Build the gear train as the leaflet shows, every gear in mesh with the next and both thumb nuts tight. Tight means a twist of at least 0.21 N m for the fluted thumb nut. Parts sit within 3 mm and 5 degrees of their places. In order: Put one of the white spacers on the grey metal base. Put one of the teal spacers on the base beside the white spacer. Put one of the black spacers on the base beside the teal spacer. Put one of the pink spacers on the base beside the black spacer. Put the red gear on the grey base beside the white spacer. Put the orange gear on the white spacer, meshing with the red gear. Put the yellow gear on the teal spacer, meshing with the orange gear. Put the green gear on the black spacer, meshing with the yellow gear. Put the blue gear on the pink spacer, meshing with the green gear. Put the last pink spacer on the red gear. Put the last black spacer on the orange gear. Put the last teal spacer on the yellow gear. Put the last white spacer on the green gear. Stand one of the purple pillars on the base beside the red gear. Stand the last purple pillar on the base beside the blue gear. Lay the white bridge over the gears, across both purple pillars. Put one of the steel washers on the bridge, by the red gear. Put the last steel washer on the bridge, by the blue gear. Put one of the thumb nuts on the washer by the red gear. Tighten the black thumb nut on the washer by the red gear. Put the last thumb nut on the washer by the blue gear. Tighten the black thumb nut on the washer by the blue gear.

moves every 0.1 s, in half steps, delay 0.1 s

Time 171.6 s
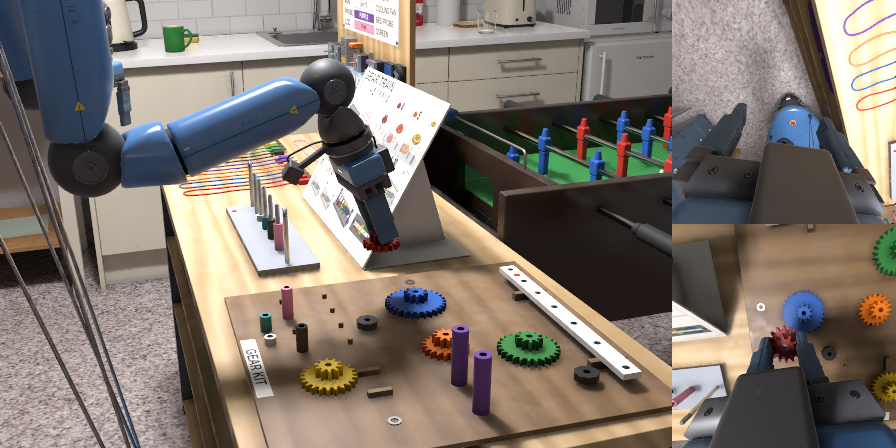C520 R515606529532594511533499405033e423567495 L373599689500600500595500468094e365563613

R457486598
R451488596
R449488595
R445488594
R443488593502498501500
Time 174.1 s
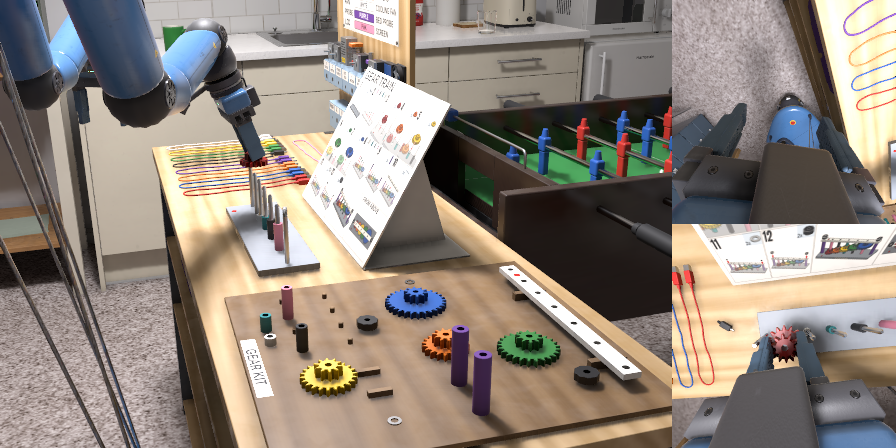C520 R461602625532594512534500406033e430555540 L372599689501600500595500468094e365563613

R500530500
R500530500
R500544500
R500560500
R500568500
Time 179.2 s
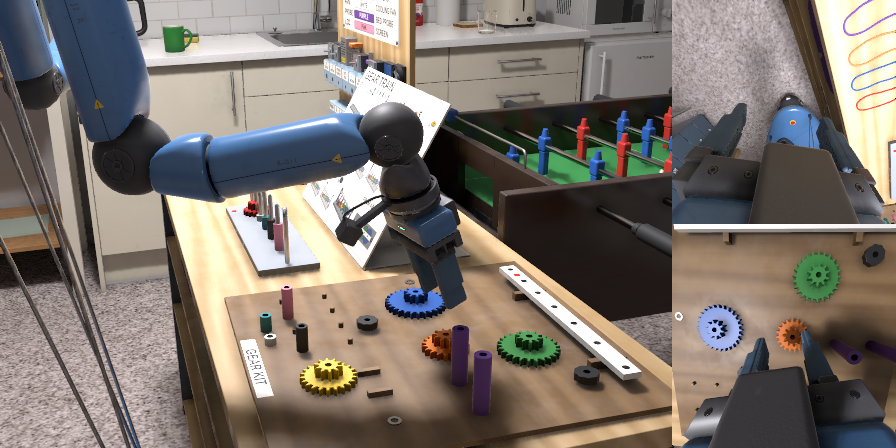C520 R534614487530594515544501410045e438566493 L373599689501600500595500468094e365563613

hold
hold
hold
R500518500500502500500
R500536500500504500500
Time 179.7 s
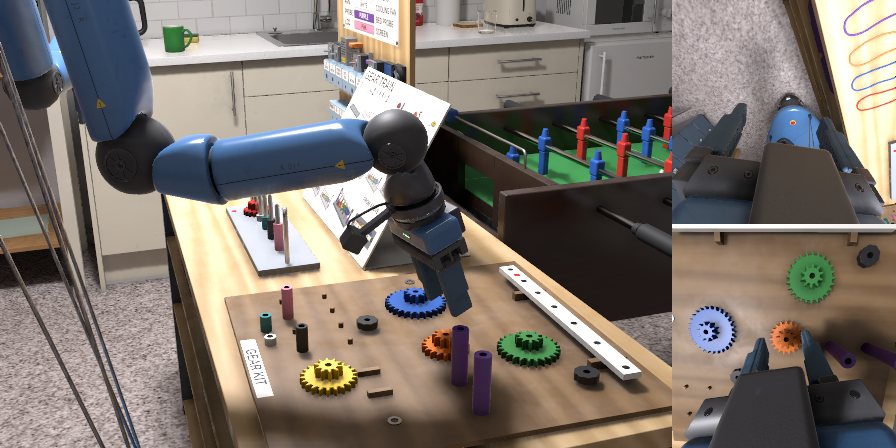C520 R535615486531594515544500410045e439566492 L372599689501600500595499468094e365563613

R500544500500504500500
R500542500500504500500
R497534500
R498522499
R500514500
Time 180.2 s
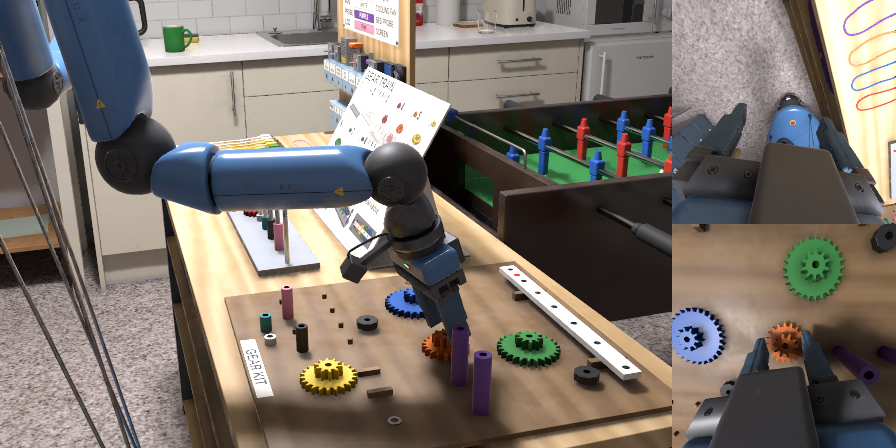C520 R535626486531594514541500409045e438566492 L373599689501600500595500468094e365563613

R500506500
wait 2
R500500500500500500460
R500500500500500500460
R500500500500500500460
hold
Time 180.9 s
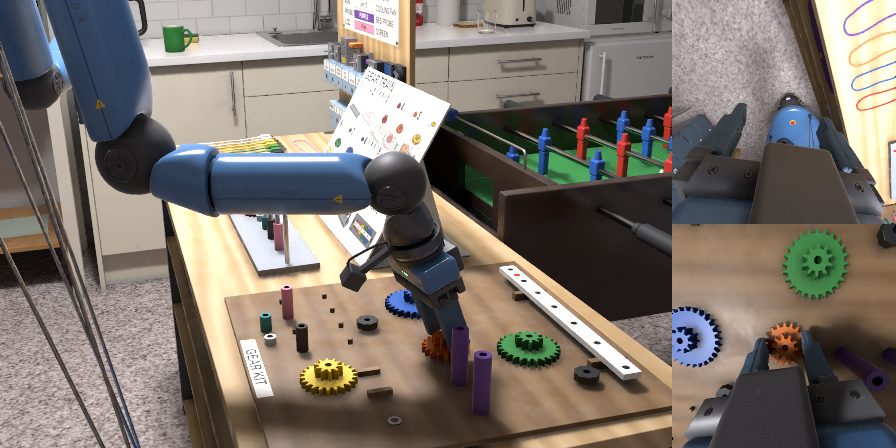C520 R535628486531594514541500409045e438566492 L373599689501600500595500468094e365563613

hold
R500498500500500500490
R500498500500500500490
R500500500500500500490
hold
hold
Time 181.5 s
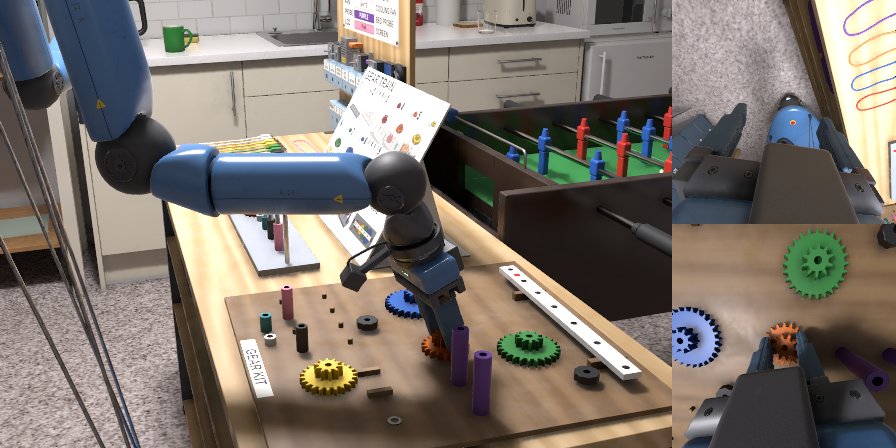C520 R535628486531594514541500409033e438566492 L373599689501600500595500468094e365563613

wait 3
R500474500
R500448500
R499432502
R495430506
R493444515
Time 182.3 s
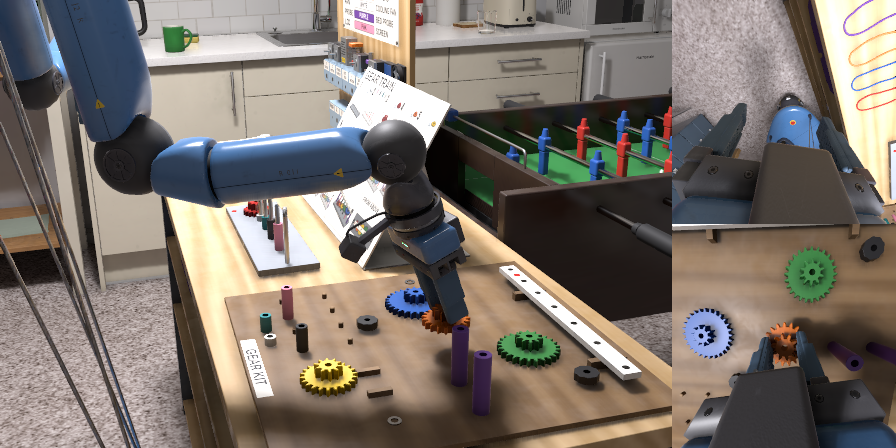C520 R534614487531594514541500409033e438566493 L373599689501600500595500468094e365563613

R489464527500498500500
R479478550
R470486571500496500500
R464488586
R459488595502496501500
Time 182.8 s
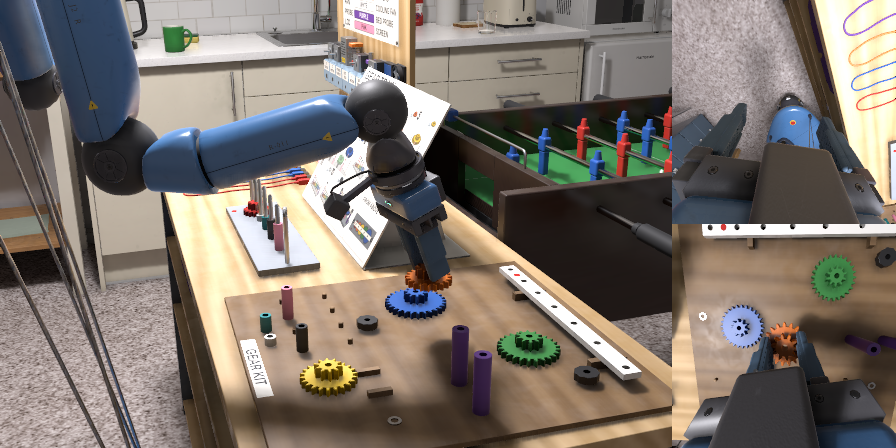C520 R528608502531594514543499410033e431567495 L373599689500600500595500468094e365563613

R457490598502496501500
R458490597501496498500
R458490597501496498500
R457490598502496501500
R455492597502496501500
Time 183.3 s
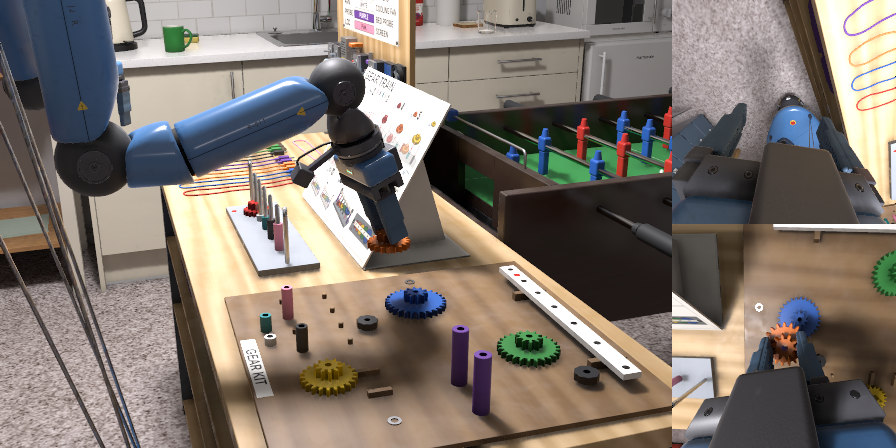C520 R517605526531594515546499411033e424567496 L373599689500600500595500468094e365563613

R457490595502494501500
R454490596
R454490596502496501500
R454490596
R452490594502496501500
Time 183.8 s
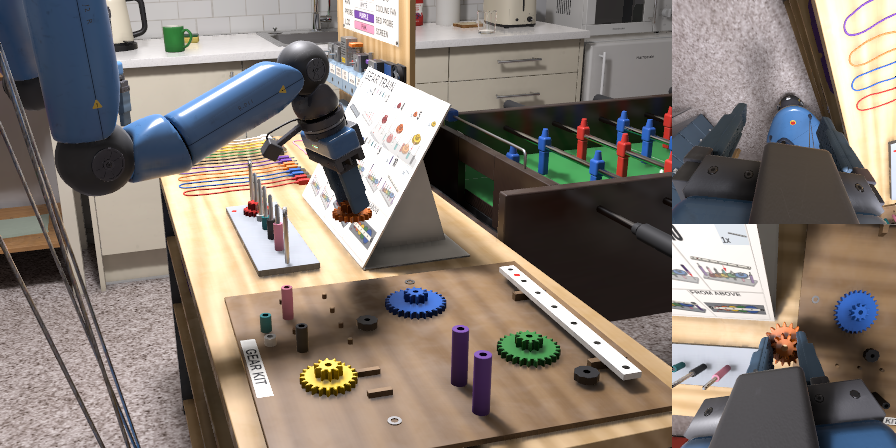C520 R503602555530594516549500413033e425567498 L373599689500600500595500468094e365563613

R449492595500494500500
R449494595500494500500
R446494592502496501500
R445496591502496501500
R443498590502496501500
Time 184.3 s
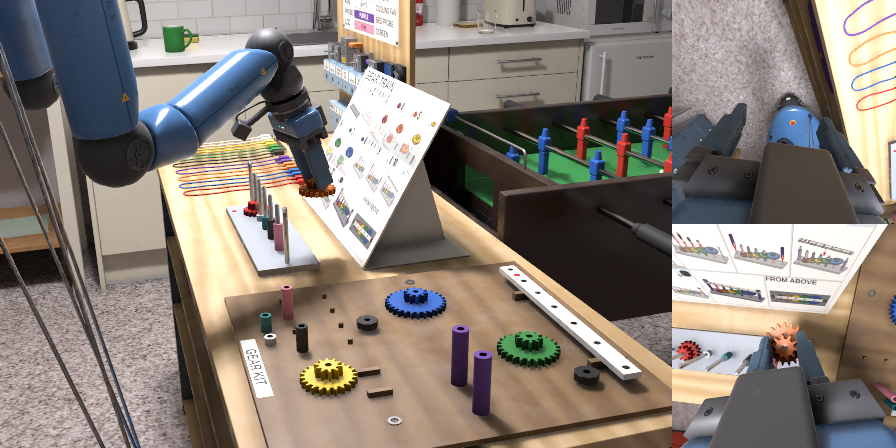C520 R489601581529594517552499415033e429566506 L373599689500600500595500468094e365563613

R441498589502496501500
R440498587502496501500
R438498586500496500500
R437498585500494500500
R439500579
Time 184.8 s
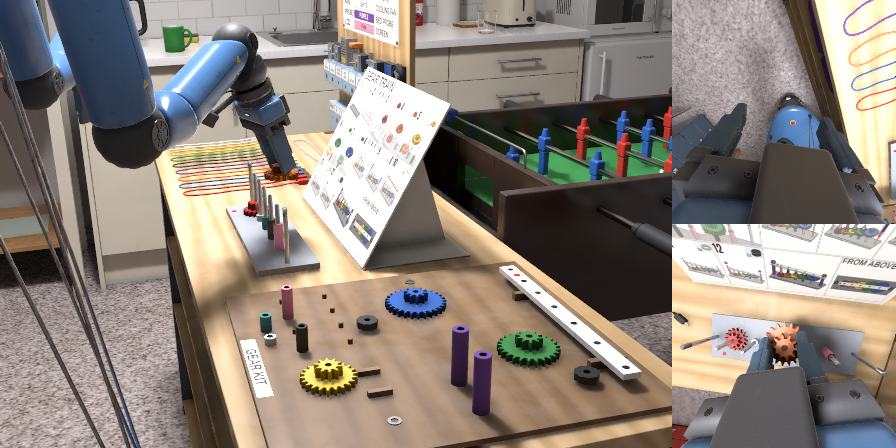C520 R474601603529594518555499417033e431564517 L373599689500600500595500468094e365563613

R451502560502496501500
R464502540
R482500519
hold
hold
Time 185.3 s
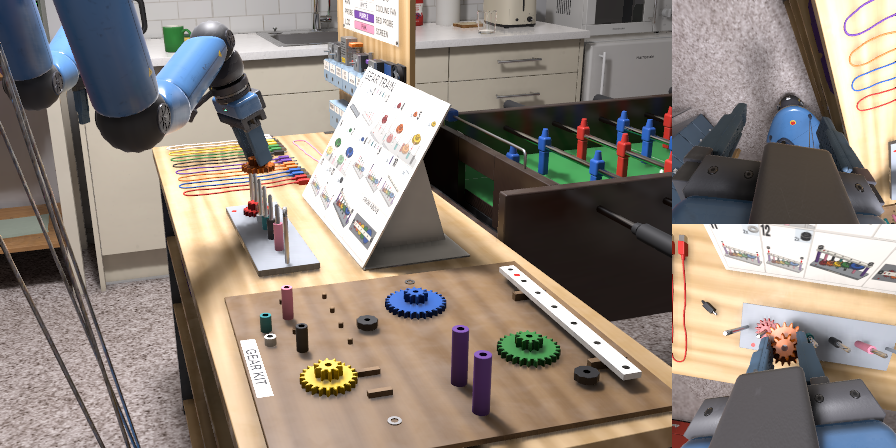C520 R464601615528594519557500418033e430561527 L372599689501600500595499468094e365563613

hold
R500514500
R499530502500502500500
R499532502
R498532499
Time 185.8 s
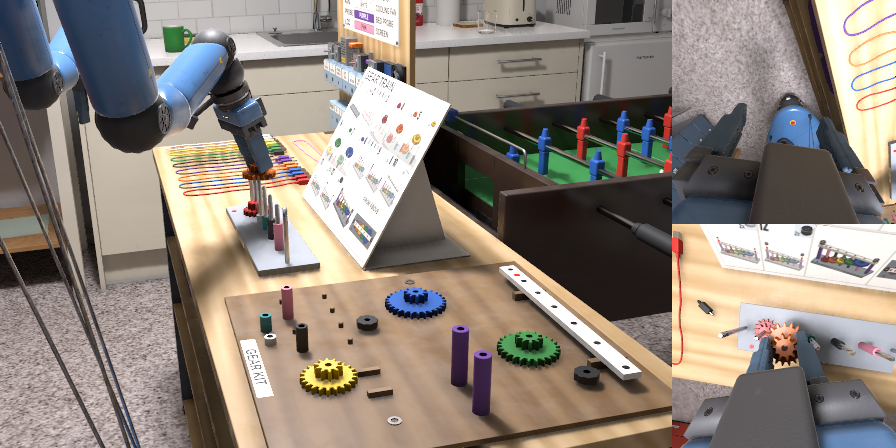C520 R464606615528594519556500417033e430561527 L372599689501600500595499468094e365563613

R500546497
R501560498
R500558500
R500546500
R500534500
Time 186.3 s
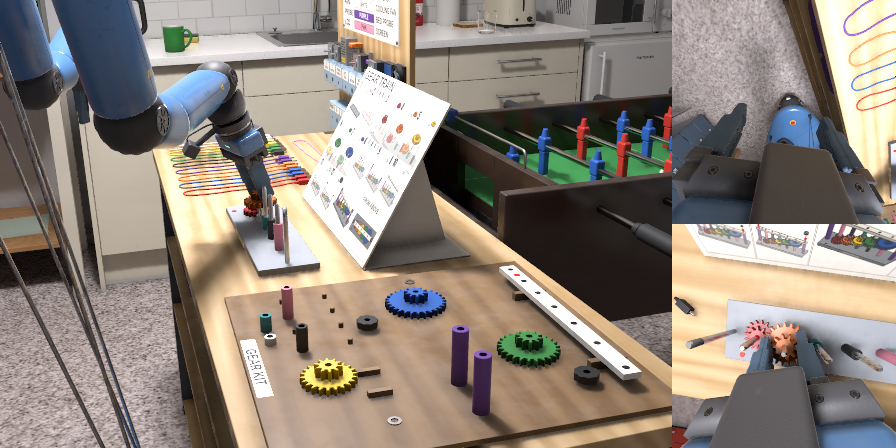C520 R464620615528594519556500417033e429562526 L372599689501600500595500468094e365563613

R501524498
hold
R501502498
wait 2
R500502500500500500514
R500502500500500500508
hold
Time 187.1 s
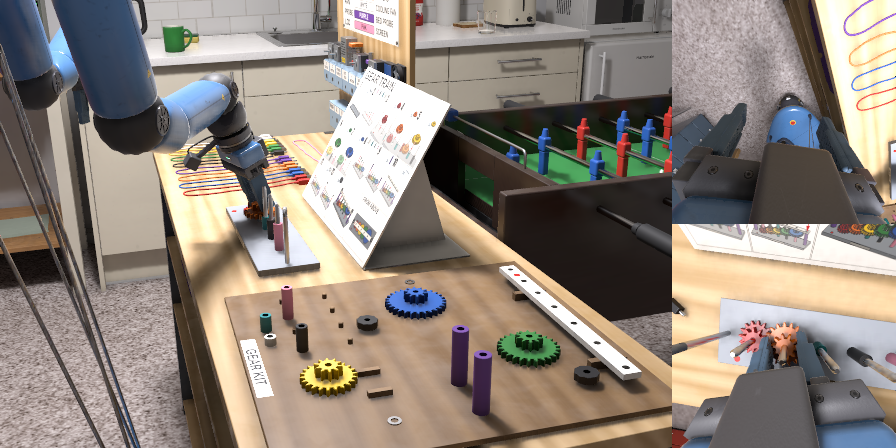C520 R464623615528594519556500417033e429562526 L372599689501600500595499468094e365563613

hold
R500500500
hold
hold
hold
R500486500
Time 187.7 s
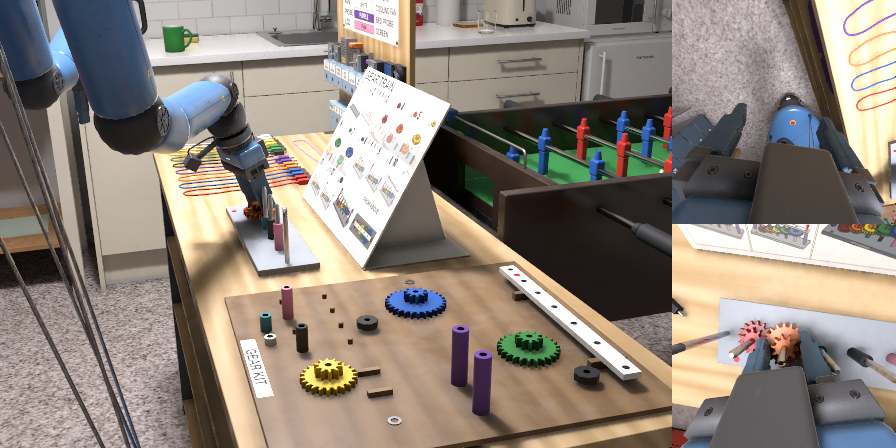C520 R464624615528594519556500417041e429562526 L372599689501600500595499468094e365563613

R500460500
R501438498
R502426497
R506432492
R513450487500498500500
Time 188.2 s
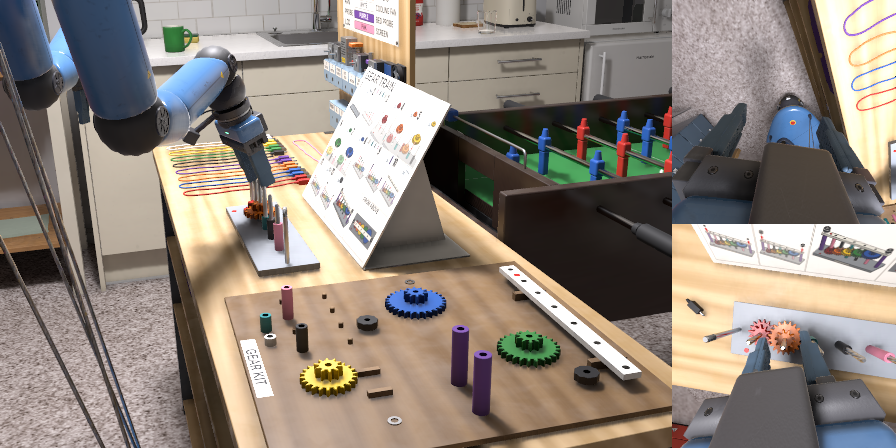C520 R464610614528594520556500417041e429562525 L372599689501600500595499468094e365563613

R525472471498496499504
R541488451498496499500
R553496435500494500500
R563498422500492500500
R563500415500492500500
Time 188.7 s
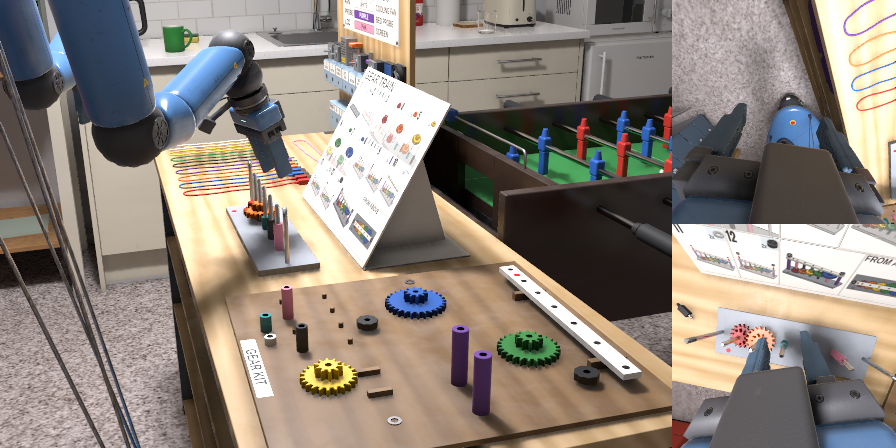C520 R474604602527594521560500420045e430564518 L373599689501600500595499468094e365563613

R563500412500492500500
R559500411500492500500
R557500410498492499500
R554502408498490499500
R551504405500490500500
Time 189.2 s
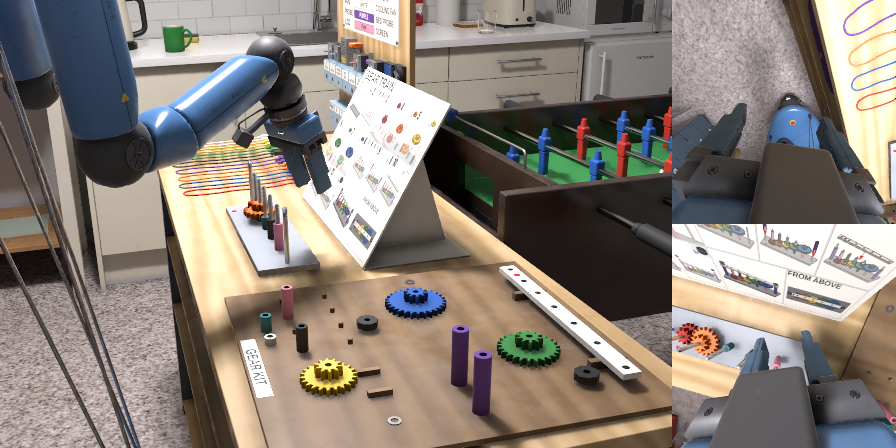C520 R491604577525594523567500426045e429567504 L372599689501600500595499468094e365563613

R548506403500492500500
R543508402498492499500
R537510400498492499500
R533512399498492499500
R527512397498492499500
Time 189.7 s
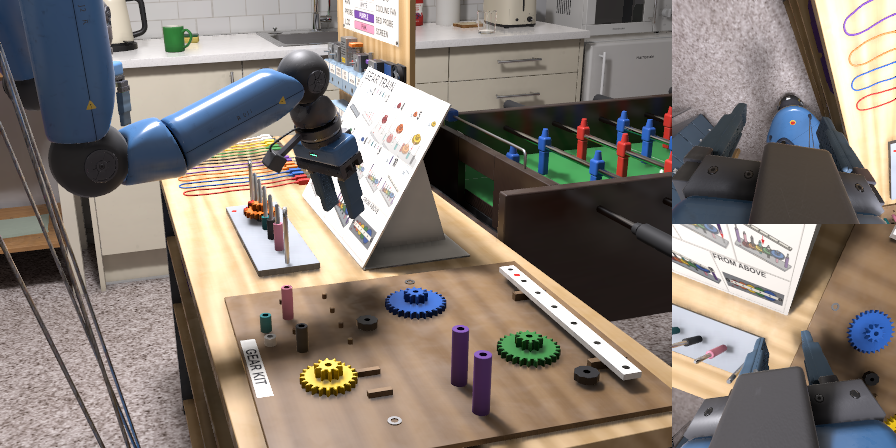C520 R503606550523594525573501432045e423567496 L373599689501600500595499468094e365563613

R522512396498492499500
R516512394500492500500
R512512393500492500500
R506512394498492499500
R499512393497492500500
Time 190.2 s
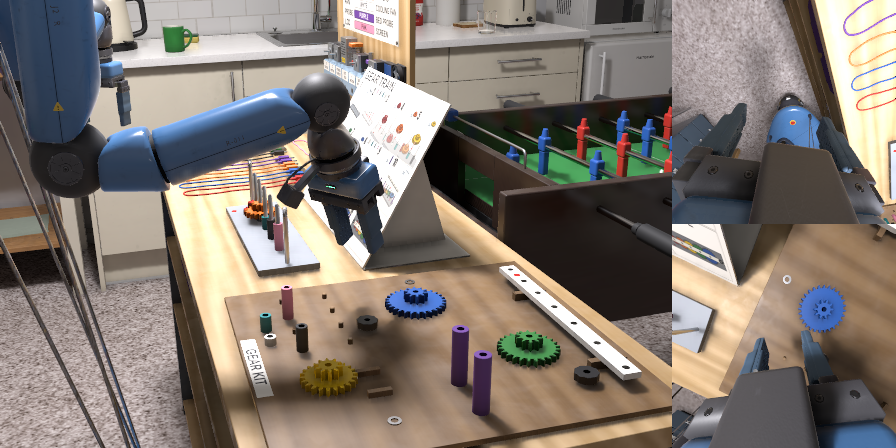C520 R508609521521594528579501438045e417567495 L372599689501600500595499468094e365563613

R492512393497492500500
R488512395497492500500
R482512395497492500500
R478512394499492502500
R472512395499492502500
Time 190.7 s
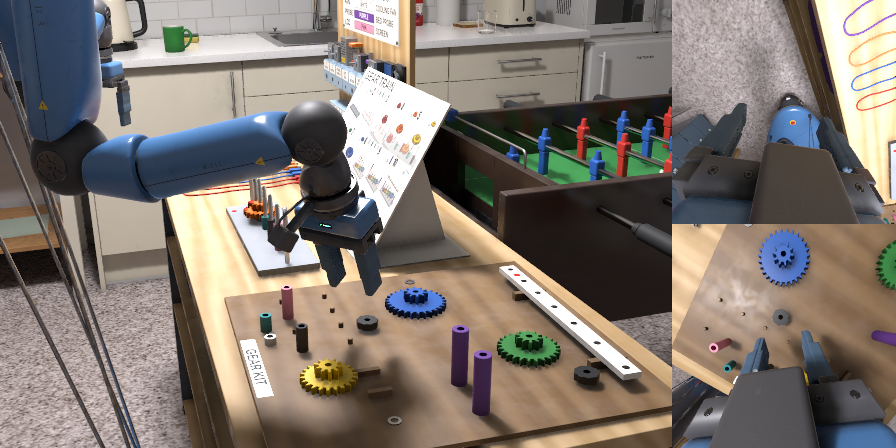C520 R504613489519594529584500446045e418567497 L372599689501600500595499468094e365563613

R467512399499492502500
R469510413497492500500
R477508434497494500500
R485506461
R492502484
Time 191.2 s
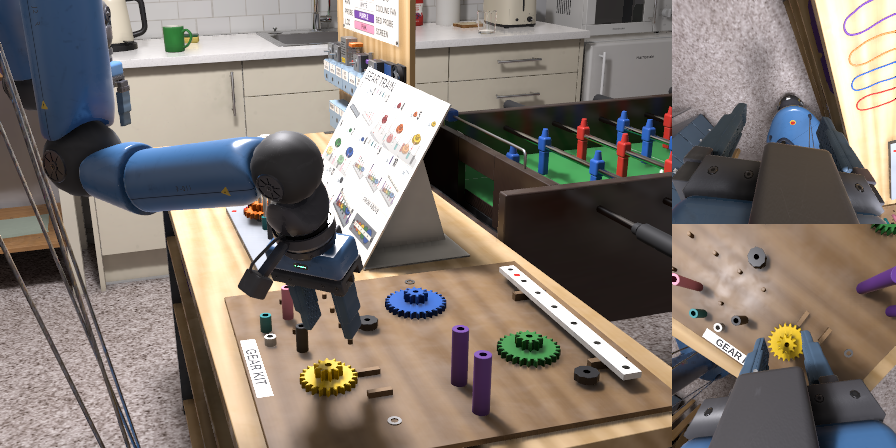C520 R497615469517594530587500451045e421567496 L372599689501600500595499468094e365563613

R500500497
hold
hold
R500518500500498500500
R500536500
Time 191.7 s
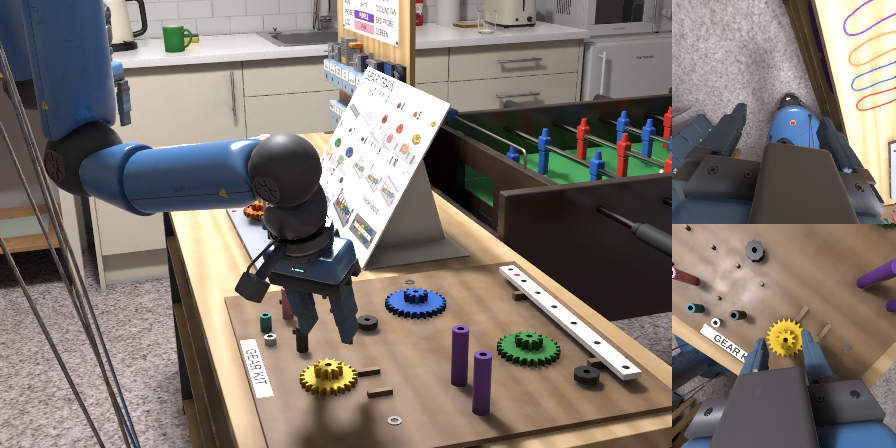C520 R497616468517594530587500451045e421567496 L373599689501600500595500468094e365563613

R500544500500496500500
R500542500500496500500
R500534500
R500522500
R498512499
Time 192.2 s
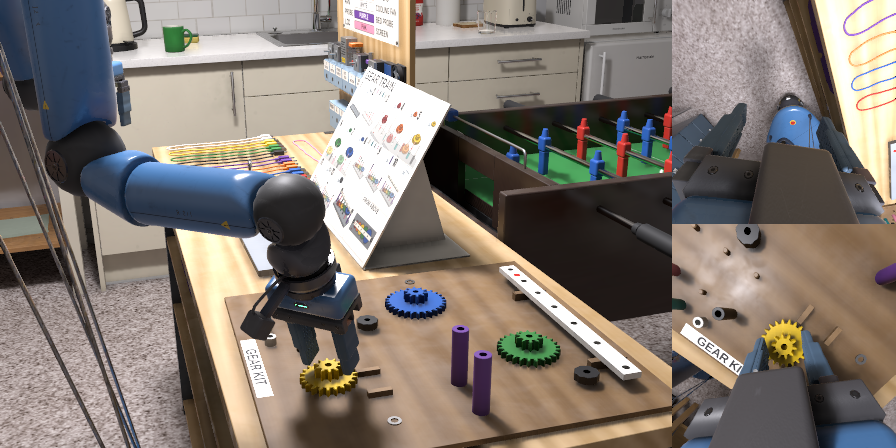C520 R497627468516594530588500453045e422567496 L373599689501600500595500468094e365563613

R498506499
R500502500
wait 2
R500500500500500500460
R500500500500500500460
R500500500500500500460
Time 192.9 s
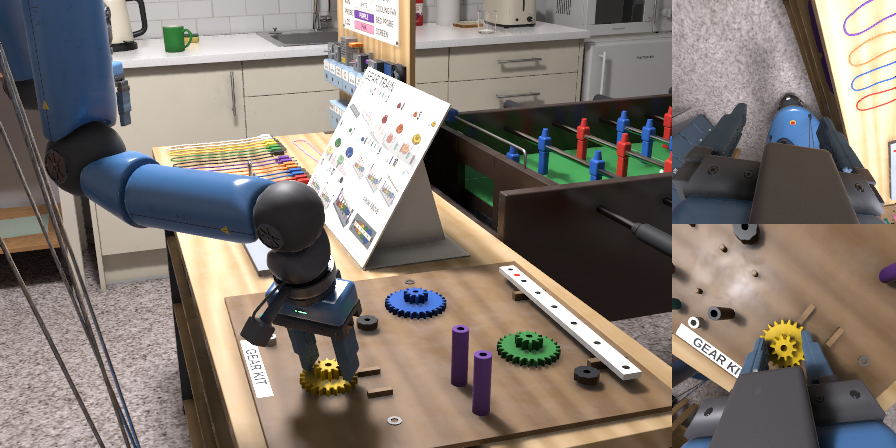C520 R497628468516594530588500453045e422567496 L373599689501600500595500468094e365563613

hold
R500500500500500500466
hold
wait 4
R500476503
R502452504
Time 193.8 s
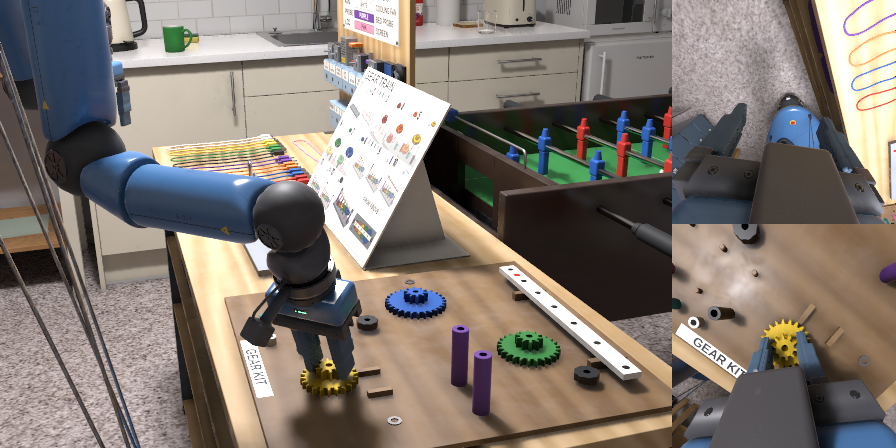C520 R497626469516594530588500453033e421567496 L373599689501600500595500468094e365563613

R504450511
R510460523500502500500
R518468542500504500500
R525472562502506501500
R528476582503508500500
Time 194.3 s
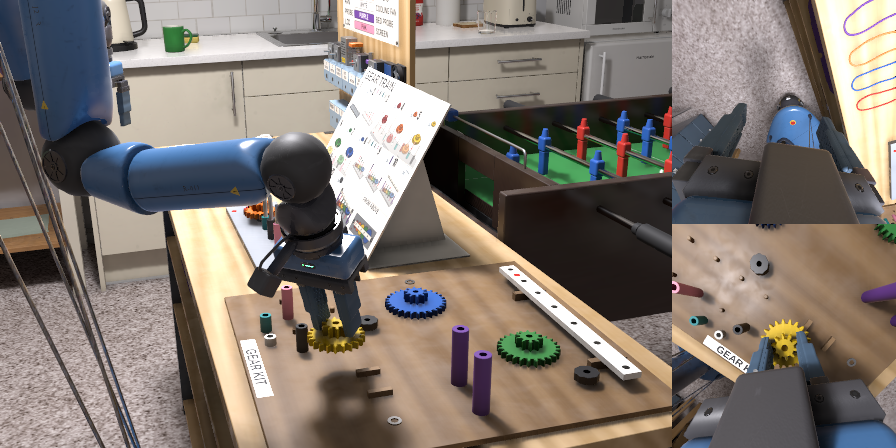C520 R501615478516594529587500450033e420567497 L372599689501600500595500468094e365563613

R526476596501508498500
R519476603501508498500
R513476604501510498500
R503476604501510498500
R498476604503508500500
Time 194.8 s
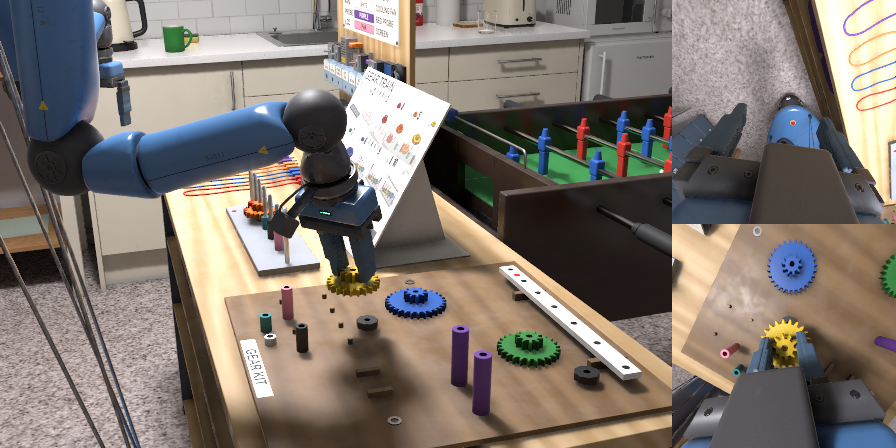C520 R505609503519594527583499444033e416567497 L373599689500600500595500468094e365563613

R489476603502508501500
R482476602502510501500
R474476602503510500500
R468478600501508498500
R465476597500508500500
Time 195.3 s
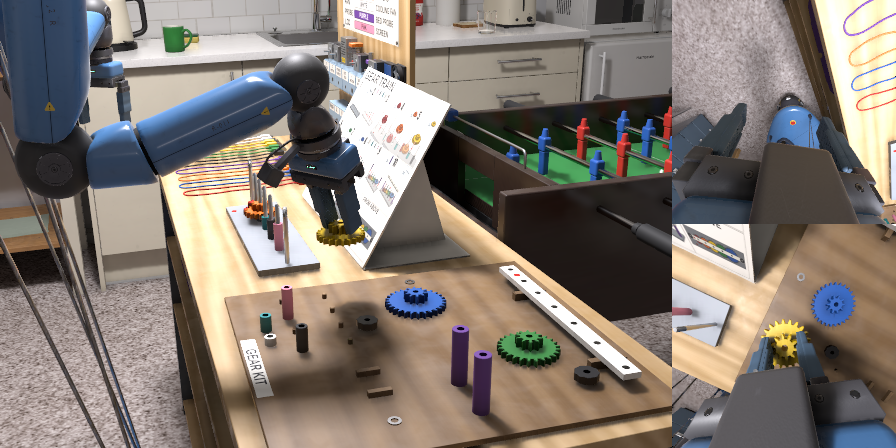C520 R500603531522594526577500437033e413567493 L373599689500600500595500468094e365563613

R461476596502510501500
R459478595503510500500
R456482595503508500500
R454488596502508501500
R452494594500508500500
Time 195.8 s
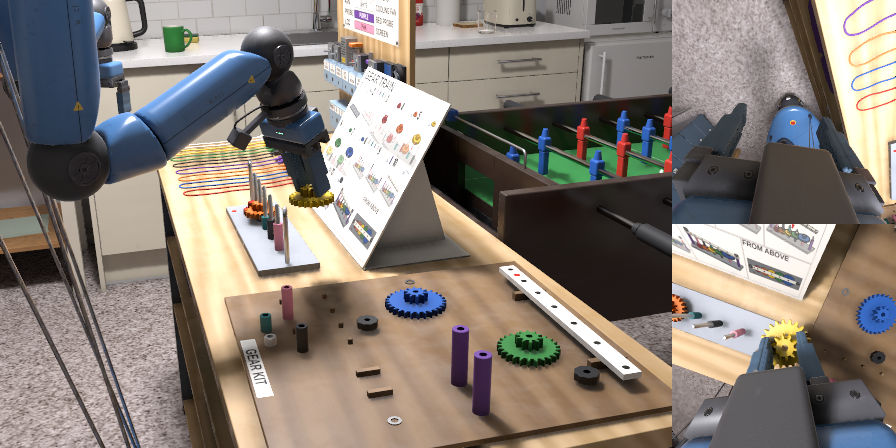C520 R488597560524594524571500430033e419567492 L373599689500600500595500468094e365563613

R449502595500508500500
R451506596502510501500
R454508596502510501500
R454508596502508501500
R457510595502508501500
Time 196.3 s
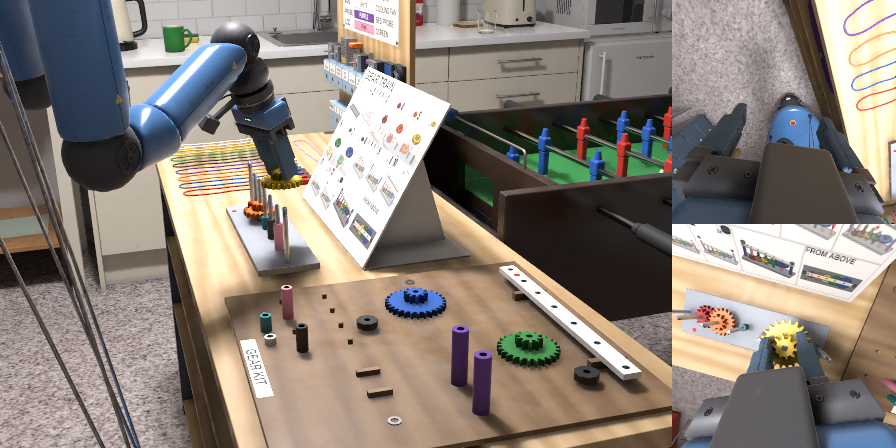C520 R475599583526594522565500424033e425567501 L373599689500600500595500468094e365563613

R462510592500508500500
R471510574500506500500
R478508551502504501500
R490504525
R498500506
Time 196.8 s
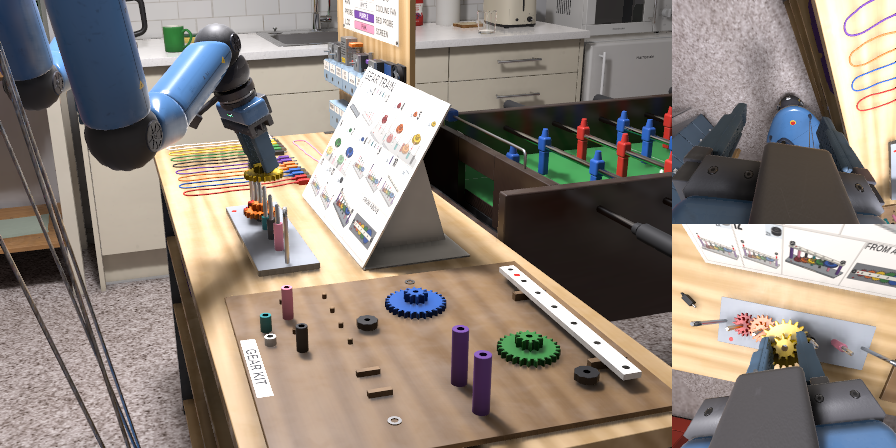C520 R467601603527594521560500420033e429565516 L372599689500600500595500468094e365563613

R501498498500500500500
hold
R500502500
R500514500500498500500
R500526500
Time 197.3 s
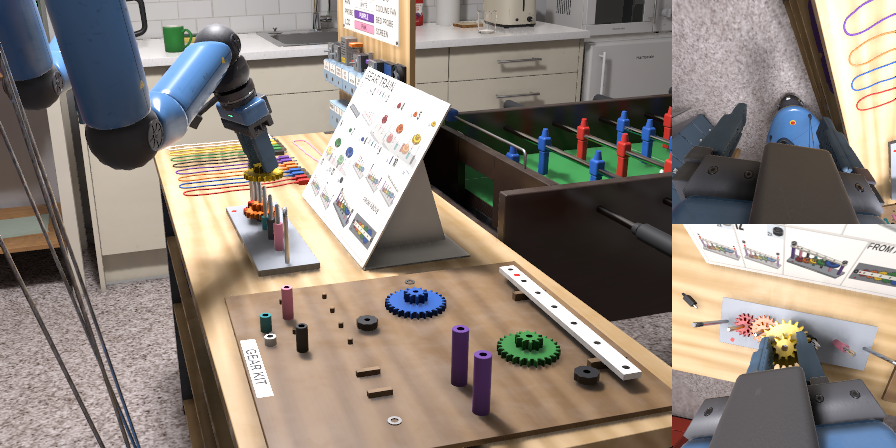C520 R467603603527594521561500421033e429565516 L372599689501600500595499468094e365563613

R501528498500498500500
R501528498
R498538499
R500552500
R500550500
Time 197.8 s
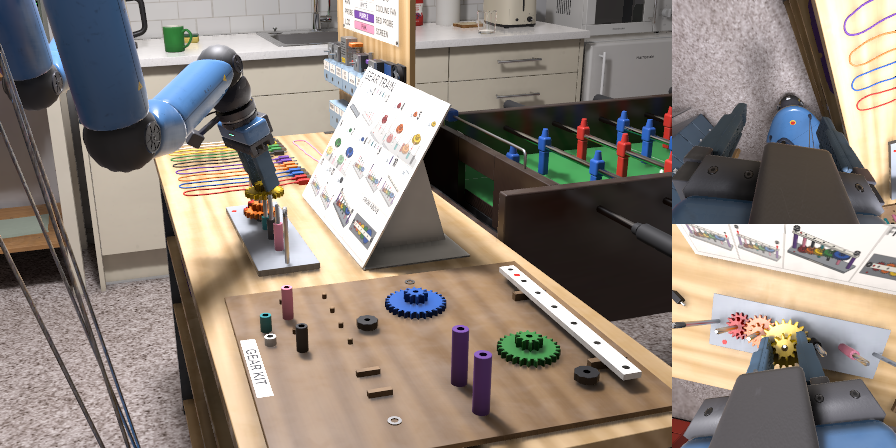C520 R467613603527594521561500421033e428565515 L372599689501600500595499468094e365563613

R501538498
R501528498
R501520498
R501512498
hold
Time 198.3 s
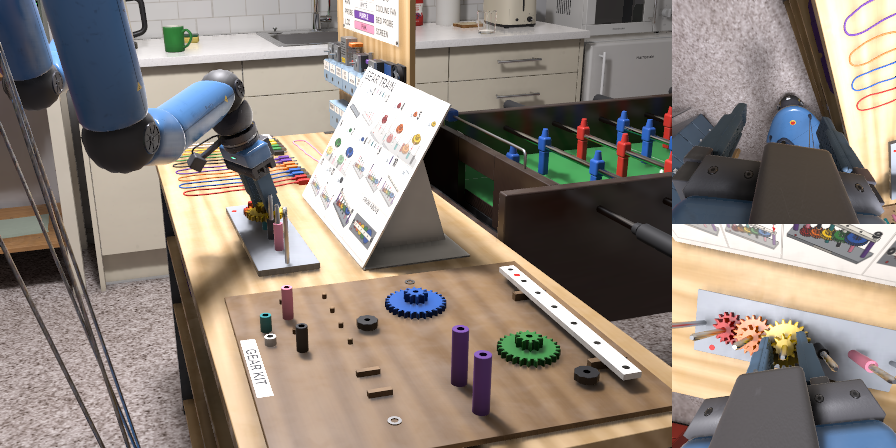C520 R467620603527594521561500421033e428565514 L372599689501600500595499468094e365563613

hold
R500502500500500500514
R500502500500500500508
hold
hold
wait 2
